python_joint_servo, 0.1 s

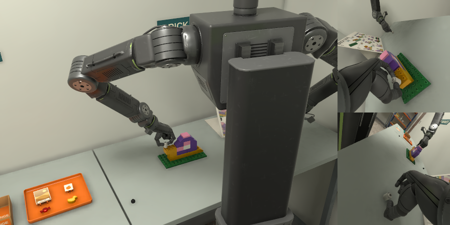R joints 20 65 -71 80 124 -41 -113, 301 -339 27, 0 0 -100, 2 100 0, 25, tips 13 14 91, 13 65 91, 5 37 62, -8 34 55, -18 33 50. L joints 61 55 -118 102 95 -11 -52, 347 169 75, 3 -3 -100, -17 98 -3, 5, tips 16 -25 90, 17 -49 92, 5 -38 53, -8 -36 47, -18 -35 43. Torso joints 911. Base. Camera -761 405 817, 86 -20 -46, -24 -97 -3
right.servo_j([0.347, 1.141, -1.240, 1.404, 2.157, -0.724, -1.972])
right.gripper.move(0.025)
right.move_thumb(0.013, 0.014, 0.091)
right.move_index(0.013, 0.065, 0.091)
right.move_middle(0.005, 0.037, 0.062)
right.move_ring(-0.008, 0.034, 0.055)
right.move_little(-0.018, 0.033, 0.050)
left.servo_j([1.065, 0.954, -2.068, 1.779, 1.657, -0.188, -0.912])
left.gripper.move(0.005)
left.move_thumb(0.016, -0.025, 0.090)
left.move_index(0.017, -0.049, 0.092)
left.move_middle(0.005, -0.038, 0.053)
left.move_ring(-0.008, -0.036, 0.047)
left.move_little(-0.018, -0.035, 0.043)
torso.move(0.911)
base.move(0.000, 0.000, 0.000)

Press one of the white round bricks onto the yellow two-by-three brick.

right.move_middle(0.005, 0.037, 0.063)
right.move_ring(-0.008, 0.034, 0.056)
left.servo_j([1.047, 0.949, -2.059, 1.766, 1.671, -0.184, -0.934])
left.gripper.move(0.000)
left.move_thumb(0.017, -0.034, 0.087)
left.move_index(0.017, -0.040, 0.086)
left.move_middle(0.005, -0.037, 0.054)
left.move_ring(-0.008, -0.035, 0.047)
